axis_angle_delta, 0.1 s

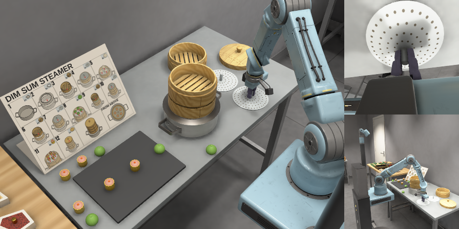R 475 -264 23, 0 0 -100, -1 -100 0, 12. Base. Camera -119 817 1085, 49 -51 -70, -72 -70 1

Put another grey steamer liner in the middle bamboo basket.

position: 0.0 0.0 0.6; rotation: -0.48 -0.83 -0.27 0.1; gripper: 0.7
base: 0.0 0.0 0.0
